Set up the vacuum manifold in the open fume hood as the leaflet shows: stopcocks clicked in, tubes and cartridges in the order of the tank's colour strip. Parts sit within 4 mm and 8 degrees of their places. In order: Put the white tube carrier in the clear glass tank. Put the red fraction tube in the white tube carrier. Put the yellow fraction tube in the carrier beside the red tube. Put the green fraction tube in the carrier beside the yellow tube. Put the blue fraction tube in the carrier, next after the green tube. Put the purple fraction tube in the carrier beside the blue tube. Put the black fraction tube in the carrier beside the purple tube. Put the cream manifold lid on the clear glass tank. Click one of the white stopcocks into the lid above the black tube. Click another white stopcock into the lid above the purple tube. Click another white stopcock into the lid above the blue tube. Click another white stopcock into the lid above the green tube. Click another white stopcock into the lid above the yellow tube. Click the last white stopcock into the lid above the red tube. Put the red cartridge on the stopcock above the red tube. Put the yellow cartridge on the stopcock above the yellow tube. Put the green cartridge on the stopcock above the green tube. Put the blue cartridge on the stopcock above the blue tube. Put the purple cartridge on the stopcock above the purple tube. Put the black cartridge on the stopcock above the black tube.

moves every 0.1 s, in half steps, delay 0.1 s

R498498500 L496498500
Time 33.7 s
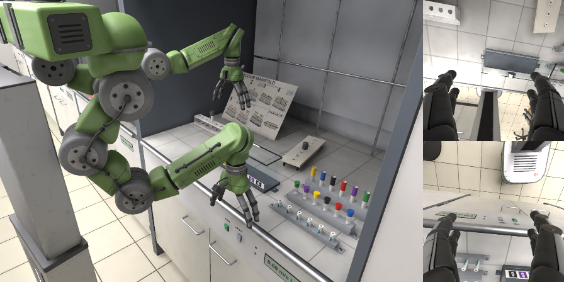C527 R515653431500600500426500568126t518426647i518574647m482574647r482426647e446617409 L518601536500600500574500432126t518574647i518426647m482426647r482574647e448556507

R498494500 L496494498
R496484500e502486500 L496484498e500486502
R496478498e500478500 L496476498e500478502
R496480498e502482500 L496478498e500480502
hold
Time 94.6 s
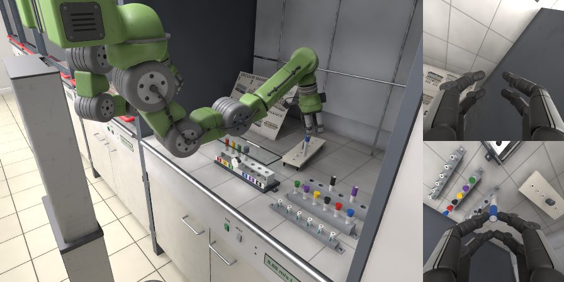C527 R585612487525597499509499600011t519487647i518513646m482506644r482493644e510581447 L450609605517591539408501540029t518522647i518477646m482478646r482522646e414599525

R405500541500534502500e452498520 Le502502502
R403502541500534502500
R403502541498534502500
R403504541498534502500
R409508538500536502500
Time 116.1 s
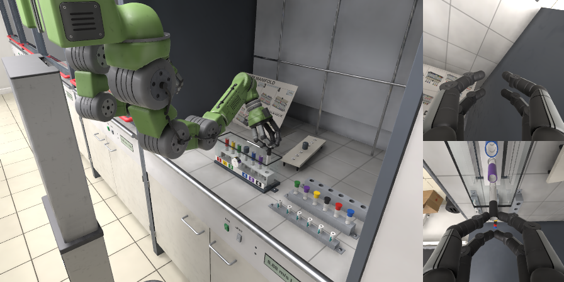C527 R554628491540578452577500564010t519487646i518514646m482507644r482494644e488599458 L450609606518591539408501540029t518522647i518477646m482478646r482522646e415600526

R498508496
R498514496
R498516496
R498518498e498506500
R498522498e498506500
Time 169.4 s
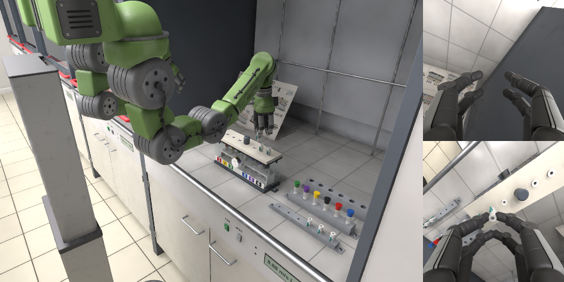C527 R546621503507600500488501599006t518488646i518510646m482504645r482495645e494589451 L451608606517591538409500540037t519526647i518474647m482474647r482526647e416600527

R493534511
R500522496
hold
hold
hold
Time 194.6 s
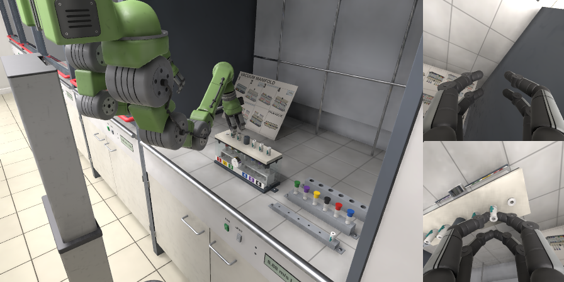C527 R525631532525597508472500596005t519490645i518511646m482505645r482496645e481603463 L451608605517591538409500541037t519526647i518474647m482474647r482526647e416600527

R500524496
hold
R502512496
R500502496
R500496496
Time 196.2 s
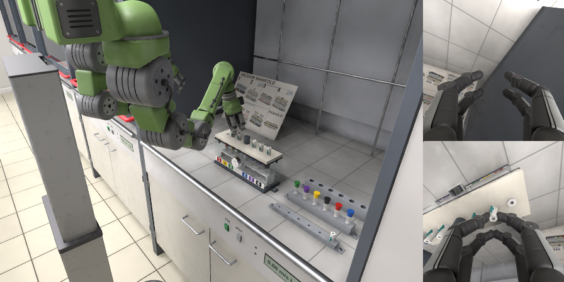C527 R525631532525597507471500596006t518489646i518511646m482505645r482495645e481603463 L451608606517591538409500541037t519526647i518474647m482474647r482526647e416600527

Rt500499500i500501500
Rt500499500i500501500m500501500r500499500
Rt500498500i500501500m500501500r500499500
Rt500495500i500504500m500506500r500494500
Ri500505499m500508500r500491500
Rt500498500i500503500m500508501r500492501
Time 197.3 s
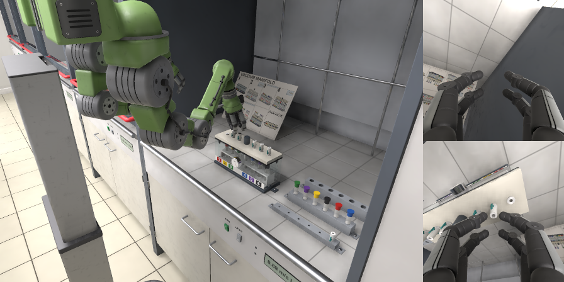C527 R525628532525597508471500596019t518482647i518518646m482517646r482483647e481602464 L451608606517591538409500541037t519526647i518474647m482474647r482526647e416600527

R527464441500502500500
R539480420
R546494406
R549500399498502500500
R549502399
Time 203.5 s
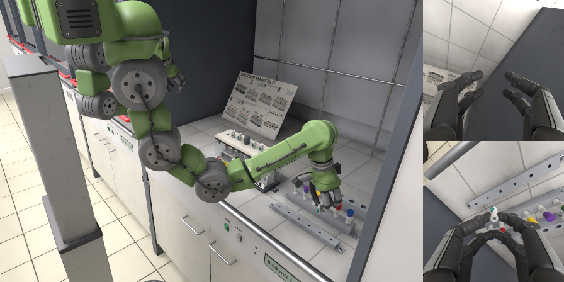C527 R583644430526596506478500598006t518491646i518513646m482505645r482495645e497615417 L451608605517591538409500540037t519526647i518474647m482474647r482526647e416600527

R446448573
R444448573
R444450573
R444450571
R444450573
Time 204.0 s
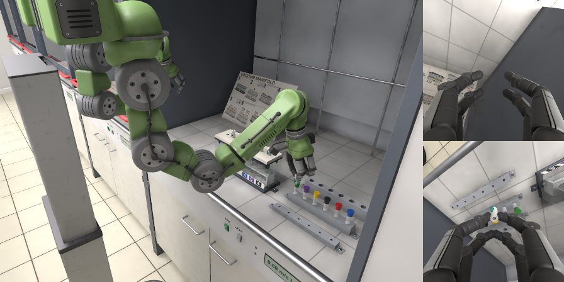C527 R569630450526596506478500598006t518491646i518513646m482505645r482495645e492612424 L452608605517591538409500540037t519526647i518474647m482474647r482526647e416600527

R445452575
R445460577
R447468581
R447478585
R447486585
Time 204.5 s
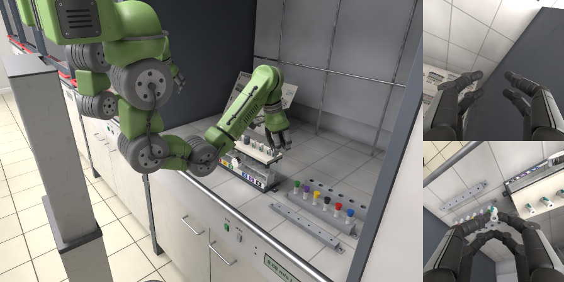C527 R555619472526596505478500598006t518491646i518513646m482505645r482495645e488605432 L451608605517591538409500540037t519526647i518474647m482474647r482526647e416600527

R448492587
R450498587502498502500
R450500587
R450498589
R450498589500498500500
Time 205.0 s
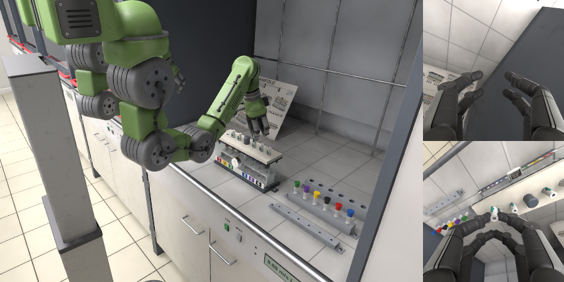C527 R541619497525597505478500597006t518491646i518513646m482505645r482495645e485601442 L451608605517591538409500540037t519526647i518474647m482474647r482526647e416600527

R450498587
R450498587502498500500
R450496587
R450496587
R451500585502498500500
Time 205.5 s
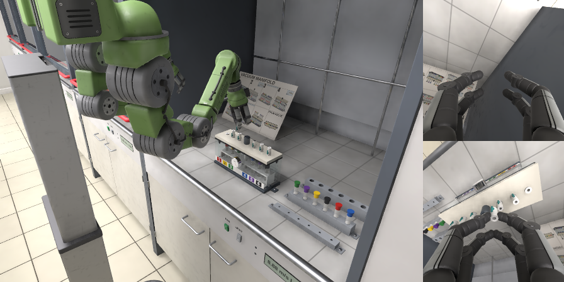C527 R528618523525597505477501597006t518491646i518513646m482505645r482495645e482598458 L451608606517591538409500540037t519526647i518474647m482474647r482526647e416600527

R455510576
R462520566
R477530538504498500500
R493532509
R500522496
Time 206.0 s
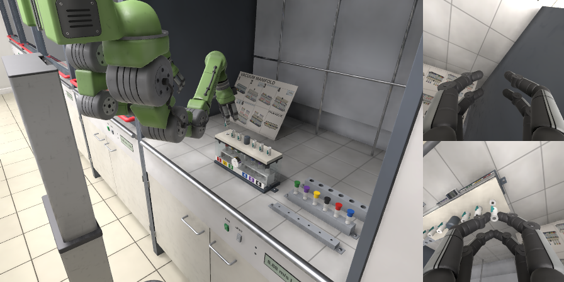C527 R518624540525597505476501597006t518491646i518513646m482505645r482495645e479596471 L451608606517591538409500540037t519526647i518474647m482474646r482526647e416600527

hold
hold
hold
R503506494500500504500
R505512491498500504500
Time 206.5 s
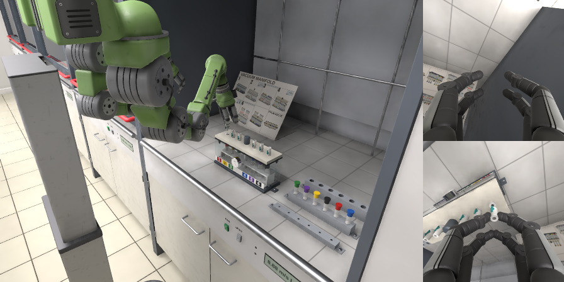C527 R518626540525597507475500597006t518491646i518513646m482505645r482495645e479599470 L451608605517591538409500541037t519526647i518474647m482474647r482526647e416600527

R503514492
R500516496500500502500
R500516496
R500514496
R500516496
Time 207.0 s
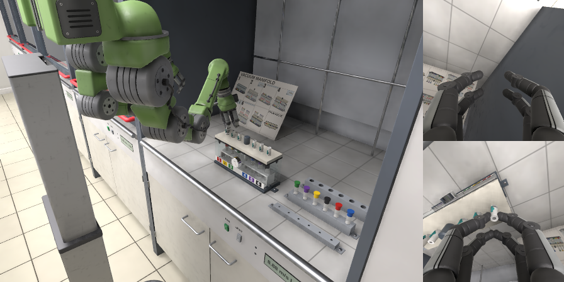C527 R519631539523597506475500597006t518491646i518513646m482505645r482495645e480600469 L451608605517591538409500541037t519526647i518474647m482474647r482526647e416600527

R500516496
R498522496
R500526496
R500524496
R500522496
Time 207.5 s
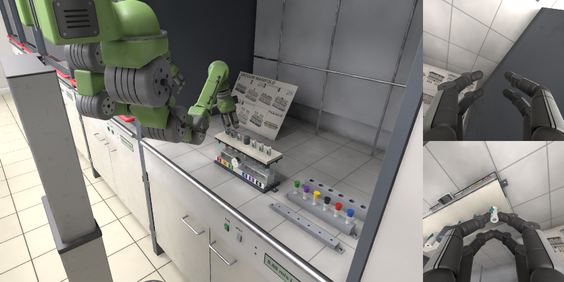C527 R519632539523597507475499597005t518491645i518513645m482505645r482495645e480601469 L451608605517591538409500540037t519526647i518474647m482474647r482526647e416600527

R500514496
R500504496
R500496496
R500490496
R498490496
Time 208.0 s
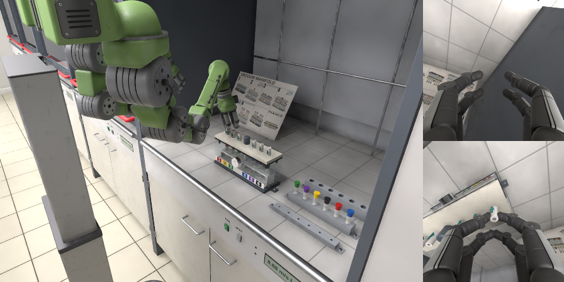C527 R519632539522597506475500597006t518491646i518513645m482505645r482495645e480601469 L451608606517591538409500541037t519526647i518474647m482474647r482526647e416600527

hold
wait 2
R500496496
hold
R500498496
R500500496
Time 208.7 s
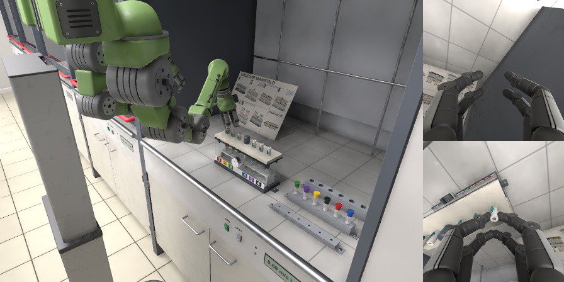C527 R519631539523597506475500597006t518491646i518513646m482505645r482495645e480600469 L451608606517591538409500541037t519526647i518474647m482474647r482526647e416600527

R500502496t500517492i500475488m500478487r500522487
Rt500504499i500494498m500494498r500506498
Rt500499500i500501500m500501500r500499500
Rm500501500r500499500
Rt500499499i500501499m500501499r500499499
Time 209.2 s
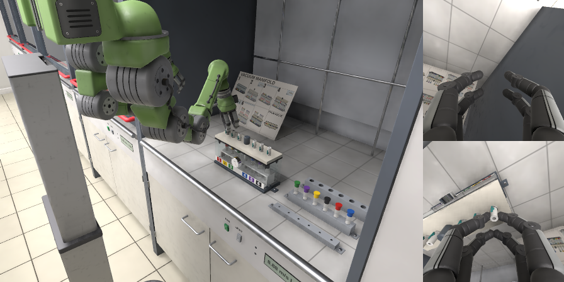C527 R519631539523597506475500597010t518489647i518515646m482507646r482493646e480601469 L451608606517591538409500541037t519526647i518474647m482474647r482526647e416600527

Rt500498499i500501499m500502499r500498499
Rt500494500i500505500m500508500r500492500
Ri500506501m500509501r500491501
Rt500497501i500504501
Ri500500501m500504501r500496501
R500492496i500497500
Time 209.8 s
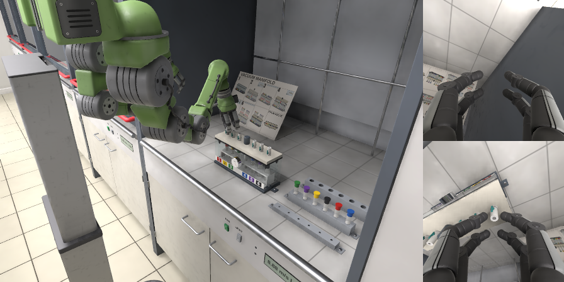C527 R519631539523597506475500597021t518483646i518520646m482515646r482485646e480601469 L451608606517591538409500541037t519526647i518474647m482474647r482526647e416600527

R500474496
R505456490500500498500t500496500i500502500m500504500r500495500
R522452472500504496500m500505500
R540458450499508494500m500504500
R556472431499510492500
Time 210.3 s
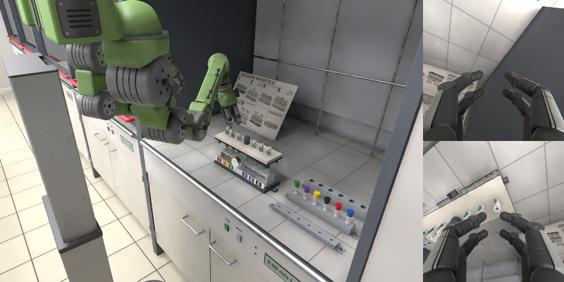C527 R521624537524597506476500597024t518480647i518520647m482520647r482480647e481598469 L451608606517591538409500541037t519526647i518474647m482474647r482526647e416600527

R565482418499512490500
R569488413499514490500
R569490415499514490500
R569488417497512488500
R567488418497512488500
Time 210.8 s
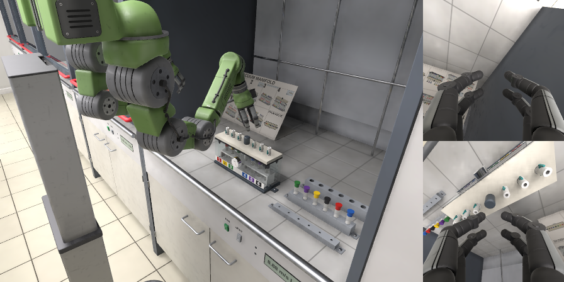C527 R539619516533594503487501599026t518479647i518521647m482522647r482479647e485601458 L451608605517591538409500541037t519526647i518474647m482474647r482526647e416600527

R567488418499514488500
R569490417499514488500
R569492415499514488500
R567496416499514488500
R567504418497514488500
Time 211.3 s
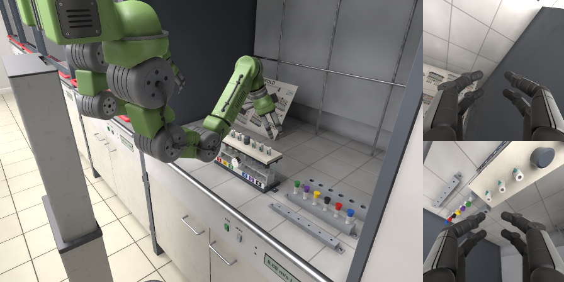C527 R558616494543590497500503600026t518479647i518521647m482522647r482479647e490605448 L451608606517591538409500541037t519526647i518474647m482474647r482526647e416600527

R565512418497514488500
R563520420499514488500
R563528422499514488500
R561538422499514488500
R557546425499514488500
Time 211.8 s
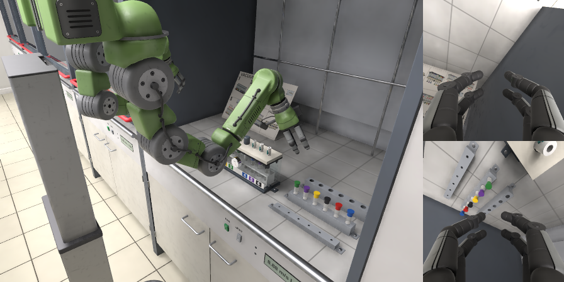C527 R576620472551585490513504599026t518479647i518521647m482522647r482479647e494611439 L451608605517591538409500541037t519526647i518474647m482474647r482526647e416600527

R556552429501512488500
R554554431501512488500
R554556431499512488500
R552556431499512488500
R552554433501512488500
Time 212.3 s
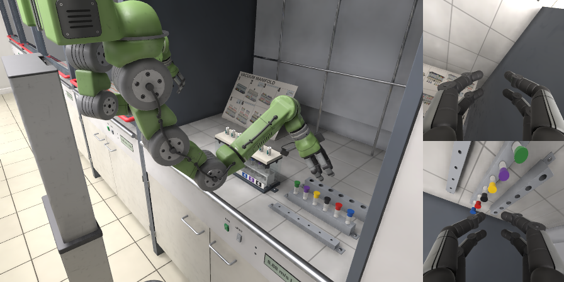C527 R592634452558580483526502597026t518479647i518521647m482522647r482479647e494617430 L451608605517591538409500541037t519526647i518474647m482474647r482526647e416600527

R547548440499512488500
R536536453499508490500
R521524468499504494500
R509512485500502496500
hold
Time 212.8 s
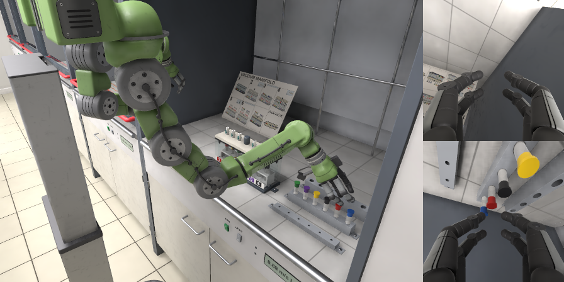C527 R603646437562575477534500594026t518479647i518521647m482522647r482479647e495619426 L452608605517591538409500541037t519526647i518474647m482474647r482526647e416600527

Re500484502
Re500482502
R498498500
hold
R496508500
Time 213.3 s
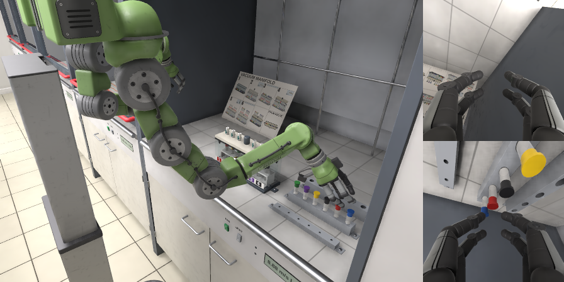C527 R604646437563574477534500594026t518479647i518521647m482522647r482479647e494619425 L451608605517591538409500541037t519526647i518474647m482474647r482526647e416600527

R492522501
R490530501502502500500
R494528501t500502500i500498500m500499500r500501500
R496520498t500506500i500494500m500495500r500505500
R498510498
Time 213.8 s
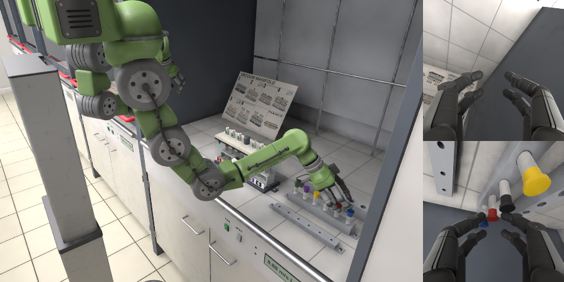C527 R603652437562575477535500594024t518480647i518520647m482521647r482479647e493620425 L451608605517591538409500541037t519526647i518474647m482474647r482526647e416600527

Rt500505500i500494500m500495500r500505500
Rt500505500i500494500m500495500r500505500
Rt500503500i500497500m500495500r500505500
Rt500500499i500499499m500495500r500505500
R498500498t500504499i500494498m500497499r500503499
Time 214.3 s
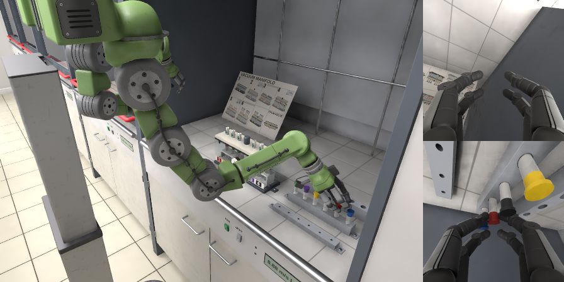C527 R602653437562575477535499594013t518486647i518515648m482513647r482487647e492620425 L451608605517591538409500541037t519526647i518474647m482474647r482526647e416600527

Rt500507497i500490496m500495497r500505497
R498498498
R498484498
R500464498t500506498r500501500
R500446498m500499500
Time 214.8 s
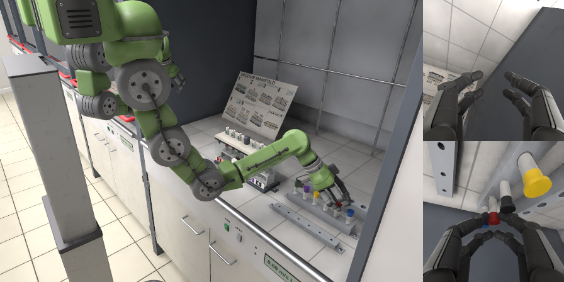C527 R602651437563575477535499594012t518487647i518514647m482508644r482492644e492620425 L452608605517591538409500541037t519526647i518474647m482474647r482526647e416600527

R498430498
R498414500
R496402502
R485404515
R469412533
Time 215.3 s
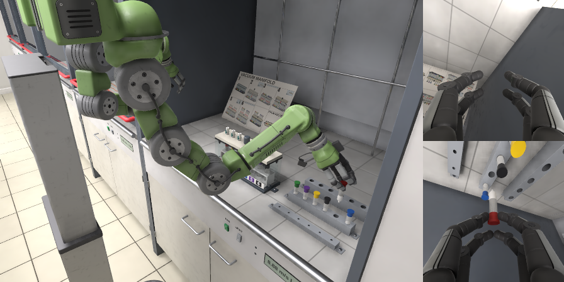C527 R602629438563574477535499594012t518486647i518514647m482508644r482492644e497617427 L452608605517591538409500541037t519526647i518474647m482474647r482526647e416600527

R451432553
R440452566
R434464570
R430468573
R430470575
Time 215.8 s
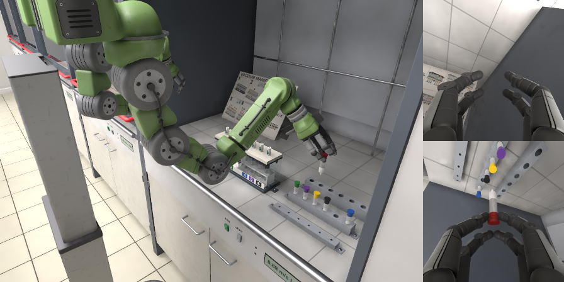C527 R587614454563574477535499594012t518486647i518514647m482508644r482492644e496613434 L451608605517591538409500540037t519526647i518474647m482474647r482526647e416600527

R432470574
R432472572
R432474572
R432476574
R431480577
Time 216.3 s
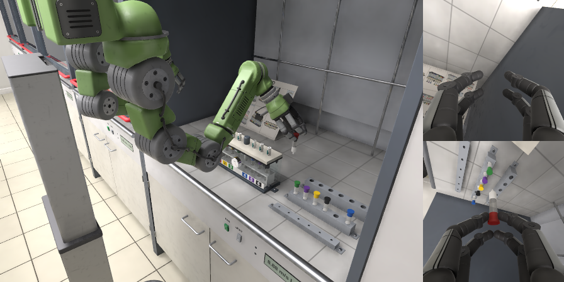C527 R569607475563574477535499594012t518486647i518514647m482508644r482492644e490609444 L451608605517591538409500540037t519526647i518474647m482474647r482526647e416600527

R431486577
R433490576
R433494576
R433498576
R433498576
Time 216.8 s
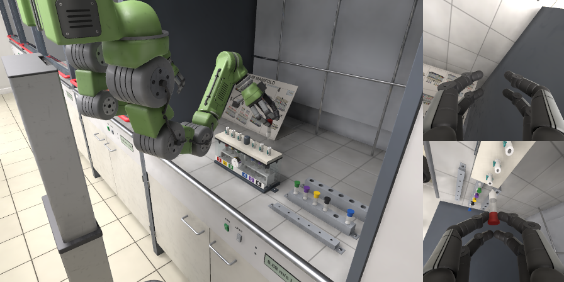C527 R551604497563574477535500594012t518486647i518514647m482508644r482492644e483603455 L451608606517591538409500540037t519526647i518474647m482474647r482526647e416600527

R435498576
R434500574
R432498574
R432496574
R432496574
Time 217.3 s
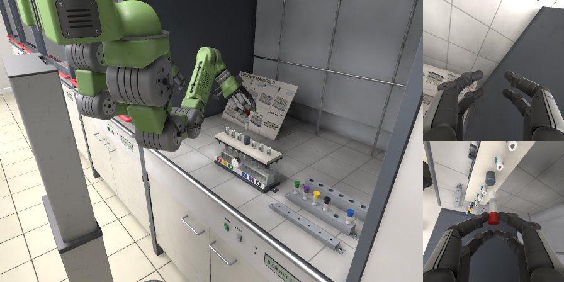C527 R533604519563574476536500593012t518486647i518514647m482508644r482492644e475595467 L451608606517591538409500540037t519526647i518474647m482474647r482526647e416600527

R434498572
R438500570
R452510550
R472522527
R491518507
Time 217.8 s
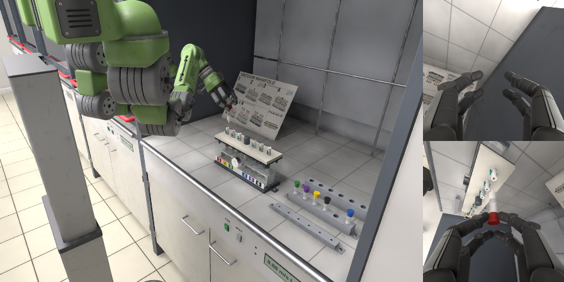C527 R517605537563574476536500593012t518486647i518514647m482508644r482492644e468585479 L451608606517591538409500540037t519526647i518474647m482474646r482526647e416600527

R498506498
hold
hold
hold
hold
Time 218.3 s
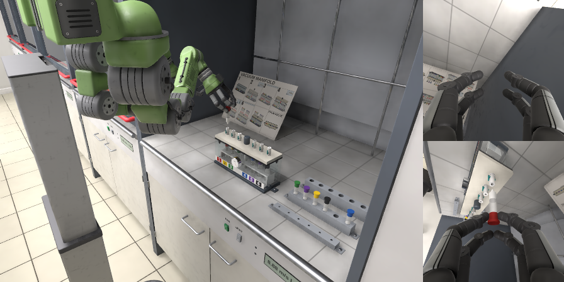C527 R517607538562575477535499594012t518486647i518514647m482508644r482492644e468586480 L451608605517591538409500541037t519526647i518474647m482474647r482526647e416600527

R500506496
R499512494
R497514494
R497514494
R497516494e498506498
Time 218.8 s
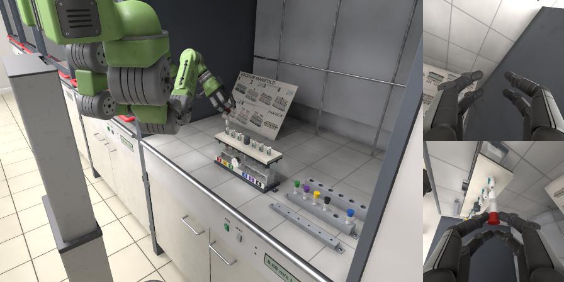C527 R517610538562575477535499594012t518486647i518514647m482508644r482492644e468588480 L451608606517591538409500541037t519526647i518474647m482474647r482526647e416600527

R500514496e500506496
R498514496e500506500
R498512496e500506498
R500508496e500502498
hold
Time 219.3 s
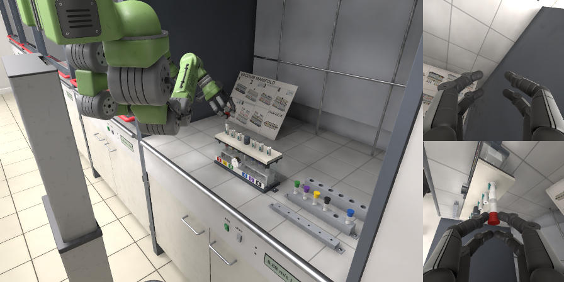C527 R517614538563575477535499594012t518486647i518514647m482508644r482492644e467590479 L451608606517591538409500541037t519526647i518474647m482474647r482526647e416600527

hold
hold
Rt500505498i500493498
Rt500502499i500498499
Rt500499500i500501500m500501500r500499500
Rt500499500i500501500m500502500r500498500
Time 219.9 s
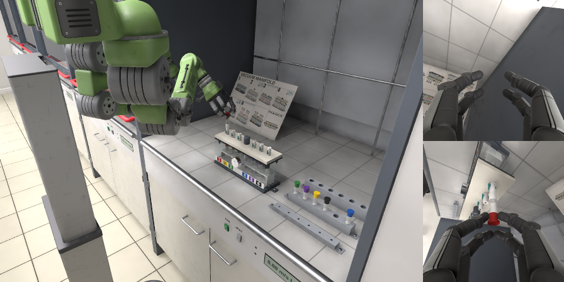C527 R517614538563575477535499594013t518486647i518515647m482508644r482492644e468590479 L451608606517591538409500541037t519526647i518474647m482474647r482526647e416600527

Rt500498500i500502500m500503500r500497500
Rt500497500i500502500m500503500r500497500
Rt500495500i500505500m500507501r500493501
Rt500495500m500508502r500492502
Rm500508502r500492502
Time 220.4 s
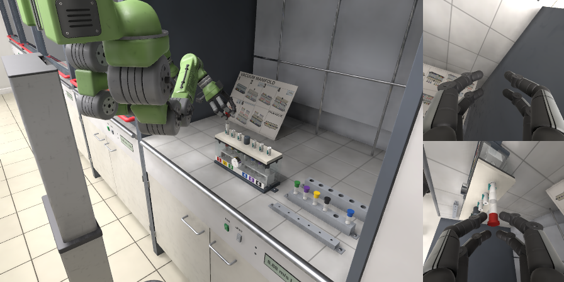C527 R517615538562575477535499594022t518481647i518519647m482513645r482486645e468590479 L451608606517591538409500541037t519526647i518474647m482474647r482526647e416600527

Rm500506501
R500494496
R500478496r500498500
R501462492m500502501r500498500
R518456474
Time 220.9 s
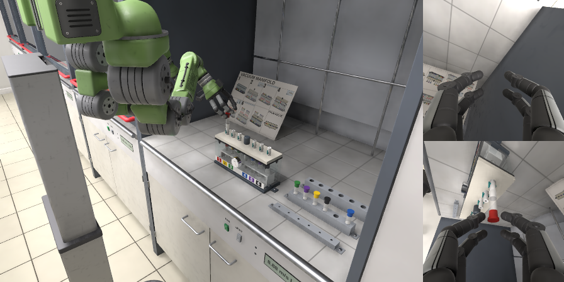C527 R517611538563575477535499594026t518479647i518521647m482520646r482480646e468589479 L451608606517591538409500541037t519526647i518474647m482474647r482526647e416600527

R536464455
R552484435
R563500424
R569508419
R569510419
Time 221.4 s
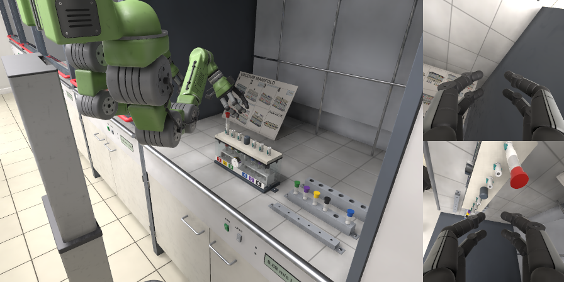C527 R529607523562575478535499594026t518479647i518521647m482522647r482479647e472592471 L451608605517591538409500541037t519526647i518474647m482474647r482526647e416600527

R567508422
R565508422498500498500
R565508422
R567510420
R567510420
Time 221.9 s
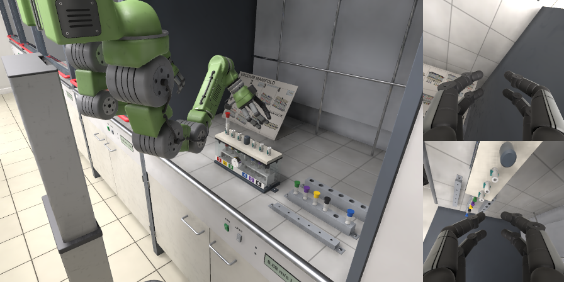C527 R548609502563575477534500594026t518479647i518521647m482522647r482479647e479602458 L451608606517591538409500541037t519526647i518474647m482474647r482526647e416600527

R567512420
R567518422
R565526424
R562534426
R558542429
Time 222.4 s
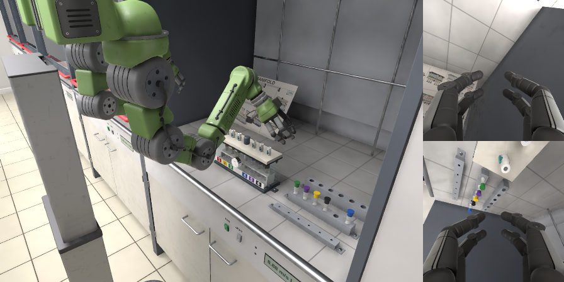C527 R566615481563575477535500594026t518479647i518521647m482522647r482479647e485609446 L451608605517591538409500541037t519526647i518474647m482474647r482526647e416600527

R554552431
R552560435
R549566439
R547570444
R543570446
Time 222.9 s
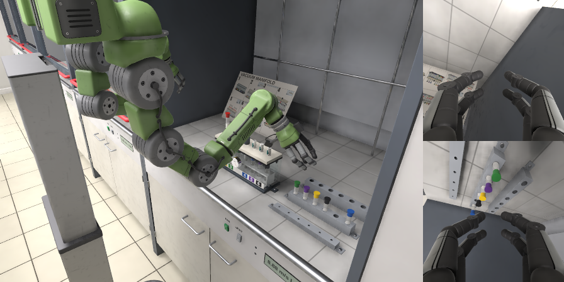C527 R581631463562575477535500594026t518479647i518521647m482522647r482479647e487616435 L451608605517591538409500541037t519526647i518474647m482474647r482526647e416600527

R540566450
R531552461
R520536472
R509518485
Re500482498
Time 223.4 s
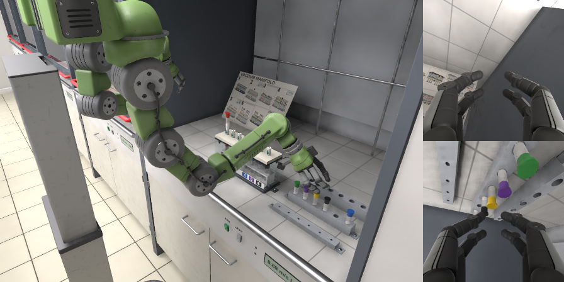C527 R590646453563574477535500594026t518479647i518521647m482522647r482479647e487620429 L452608605517591538409500541037t519526647i518474647m482474647r482526647e416600527

hold
hold
R496514500
R496528500
R496534498
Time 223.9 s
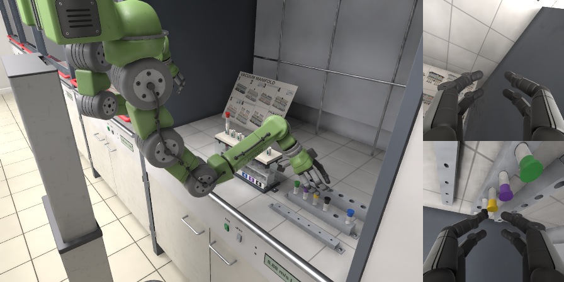C527 R590648453563574477535500594026t518479647i518521647m482522647r482479647e486620429 L451608605517591538409500541037t519526647i518474647m482474647r482526647e416600527

R498528498t500504500i500496500m500496500r500503500
R498518498t500506500i500494500m500494500r500505500
R498506498t500506500i500494500m500494500
Rt500506500i500494500m500494500r500505500
Rt500506500i500494500m500494500r500505500
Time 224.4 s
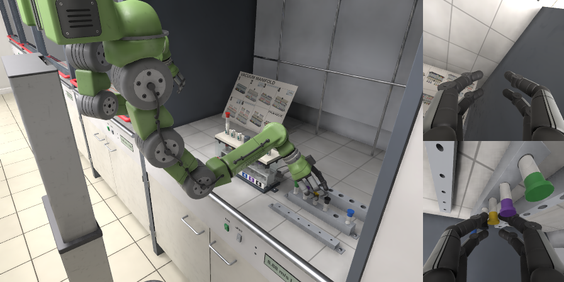C527 R590653453563574477535500594015t518485647i518516647m482516647r482483647e485621428 L451608605517591538409500541037t519526647i518474647m482474647r482526647e416600527

Rt500501499i500499499m500494499r500505500
Rr500505500
Rt500506498i500491497m500495498r500504498
R500500498t500508498i500489497m500495498r500504498
R498496498m500496498r500503498
